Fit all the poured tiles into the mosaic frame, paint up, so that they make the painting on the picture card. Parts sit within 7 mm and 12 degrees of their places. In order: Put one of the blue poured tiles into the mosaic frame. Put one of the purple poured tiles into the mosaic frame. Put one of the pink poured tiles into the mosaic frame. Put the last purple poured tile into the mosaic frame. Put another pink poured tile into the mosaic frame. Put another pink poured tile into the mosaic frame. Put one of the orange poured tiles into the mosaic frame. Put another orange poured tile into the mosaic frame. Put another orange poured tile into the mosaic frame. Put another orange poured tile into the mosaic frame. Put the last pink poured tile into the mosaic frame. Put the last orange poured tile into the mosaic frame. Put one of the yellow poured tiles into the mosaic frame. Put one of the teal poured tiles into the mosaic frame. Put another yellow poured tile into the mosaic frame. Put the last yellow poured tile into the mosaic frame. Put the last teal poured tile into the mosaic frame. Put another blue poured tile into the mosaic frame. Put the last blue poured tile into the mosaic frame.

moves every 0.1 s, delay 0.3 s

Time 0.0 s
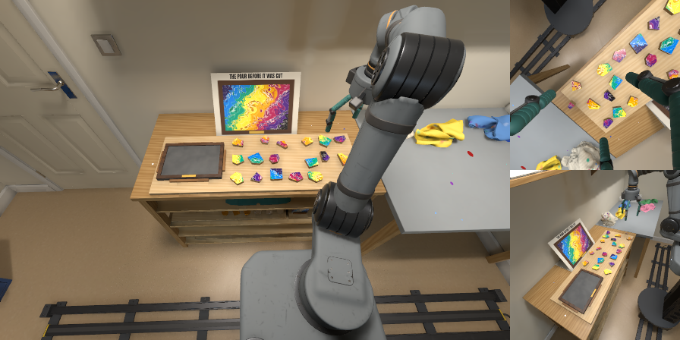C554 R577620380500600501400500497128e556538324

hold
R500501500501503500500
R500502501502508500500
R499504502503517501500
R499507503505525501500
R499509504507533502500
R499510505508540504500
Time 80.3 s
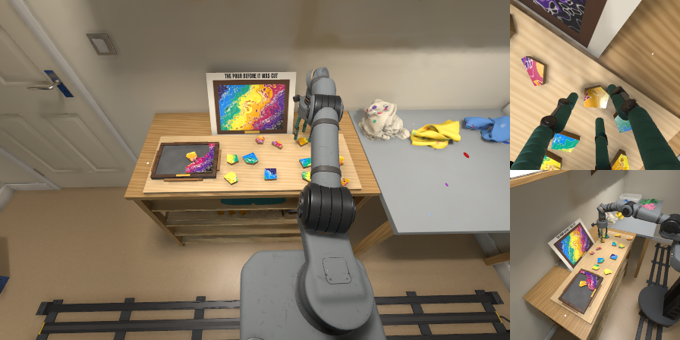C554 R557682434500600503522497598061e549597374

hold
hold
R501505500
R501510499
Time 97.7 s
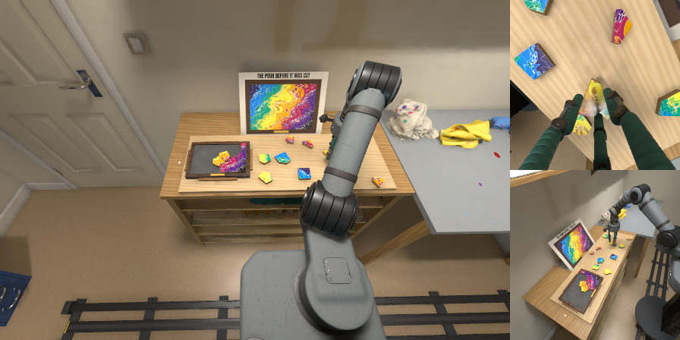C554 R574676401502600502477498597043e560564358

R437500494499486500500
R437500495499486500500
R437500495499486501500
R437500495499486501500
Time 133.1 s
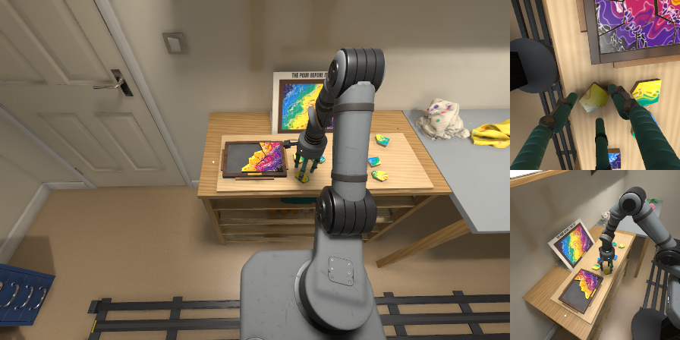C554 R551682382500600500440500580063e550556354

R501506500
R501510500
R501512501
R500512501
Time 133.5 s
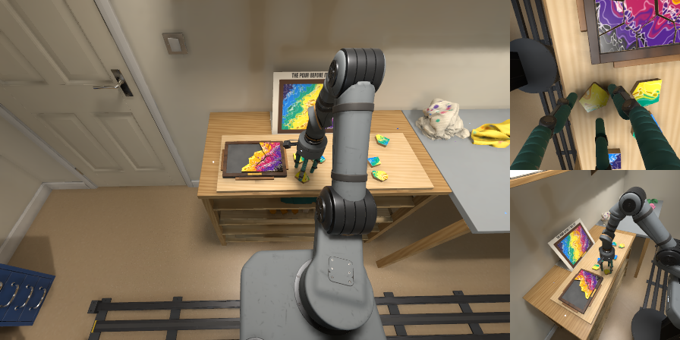C554 R551683382500600500440500580063e550557355

R500510500
R500506500
R500502500
hold
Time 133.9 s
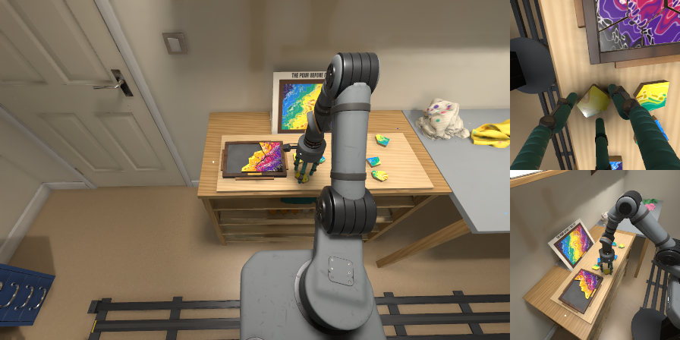C554 R551688382500600500440500580063e551561358

hold
hold
R500500500500500500479
R500501500
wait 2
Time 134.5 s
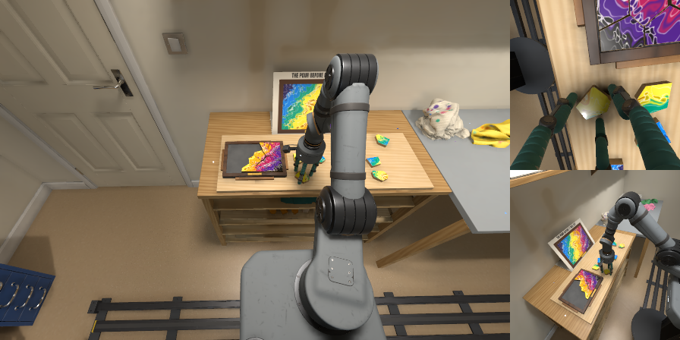C554 R551689382500600500440500580062e551561358

hold
hold
R500500500500500500493
R500500500500500500504
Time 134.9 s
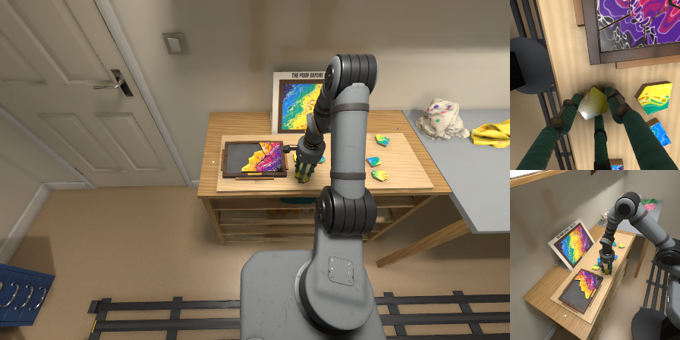C554 R551689382500600500440500580048e551561358

R500496500
R500486500
R499479500500498500500
R496478502500494500500
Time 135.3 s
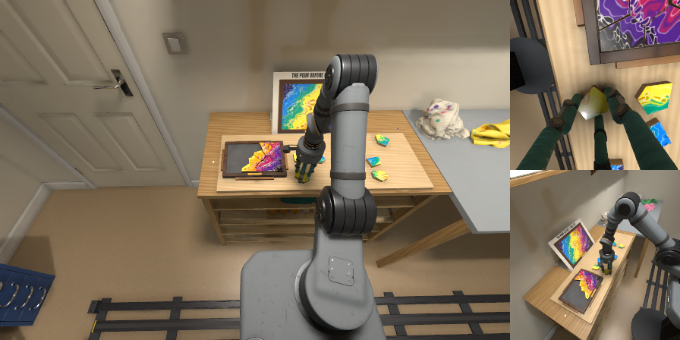C554 R551689382500600500440500580047e551561358

R491480507500487500500
R485484512499478500500
R480490516499469500500
R475496519500462500500
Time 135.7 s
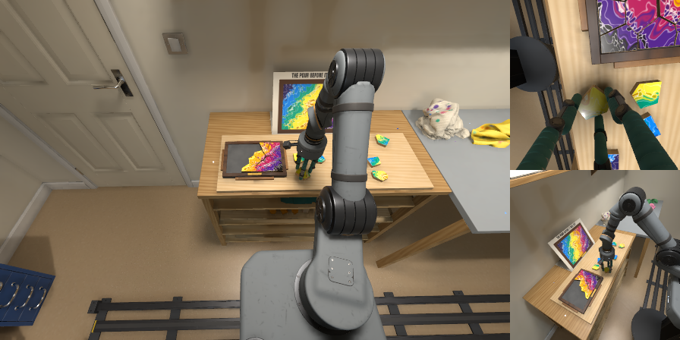C554 R549679384500600501432500573047e549555353

R473499521500459500500
R472500521500457501500
R472500521500457501500
R472500522501457501500
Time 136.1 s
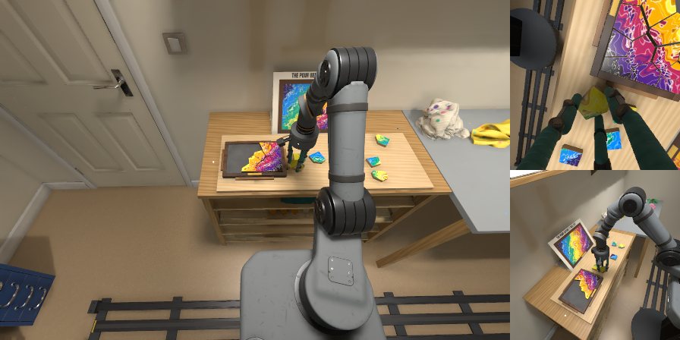C554 R540676390500600500406501534047e542557354

R472500522501456501500
R472500522500456500500
R472500522500457500500
R471501521500457501500
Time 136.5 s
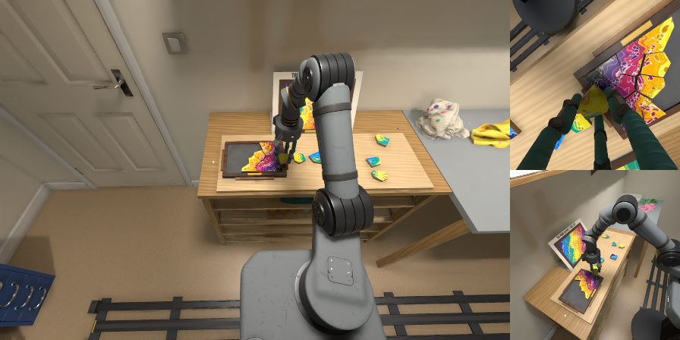C554 R527676400500600500405500469047e535563359

R472501521500457501500
R472500522501457501500
R473501521501459501500
R476504518501463500500
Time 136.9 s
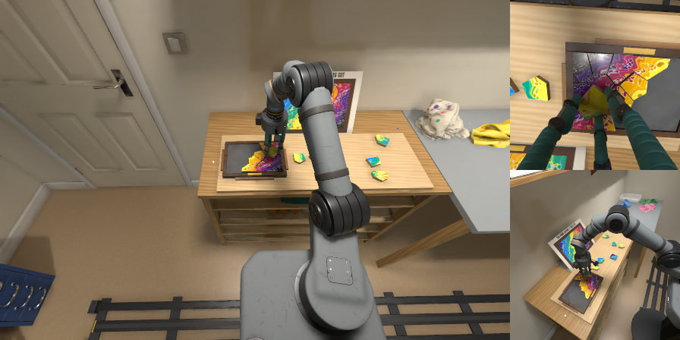C554 R513676410500600499452499412047e527571363

R482506515501470500500
R487508511500480500500
R493507507500488501500
R497504503
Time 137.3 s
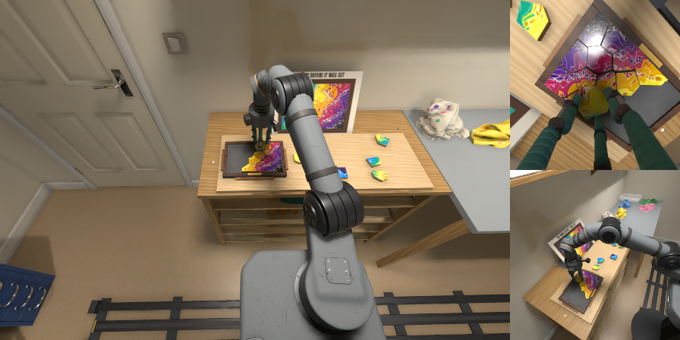C554 R503677417500600500502500400047e520580367

R500501501501499500500
hold
hold
R499500500
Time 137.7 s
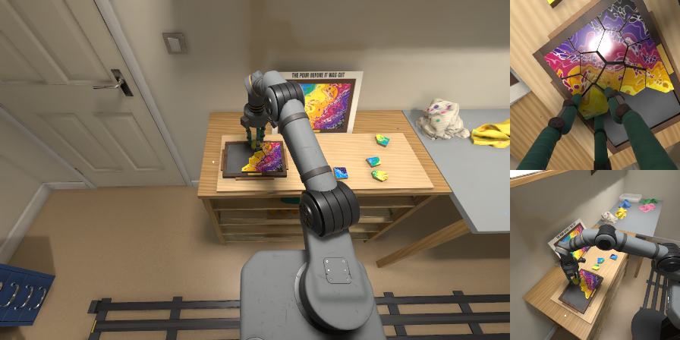C554 R500680420500600500517500402047e518584368

R498502500
R498503500500499500500
R499505500
R500505500
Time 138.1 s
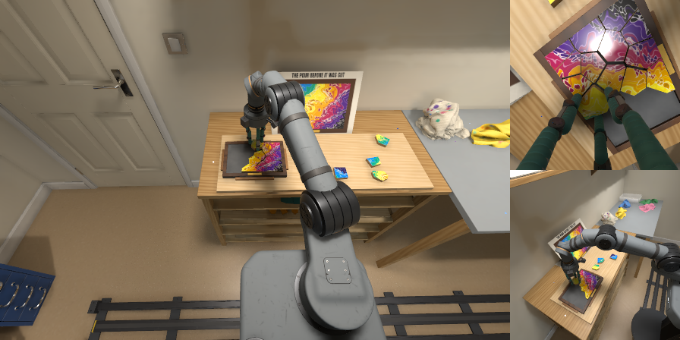C554 R500680420500600500517500402047e518584368

R500505500
R501503500
R501502500
R501502499
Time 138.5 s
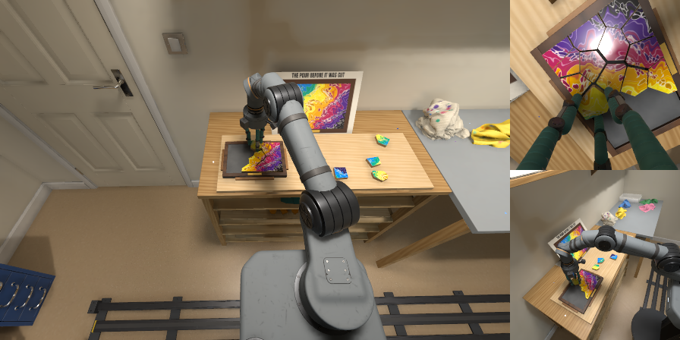C554 R500682420500600500518500402047e518586369

R501502499
hold
R500501500
hold
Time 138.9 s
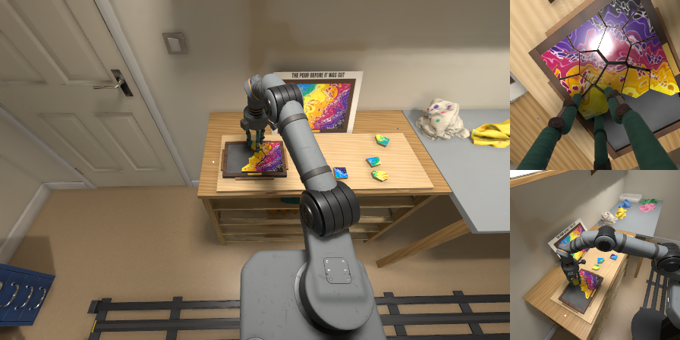C554 R500683420500600500518500402047e518586369

hold
hold
R500499500500500500517
hold
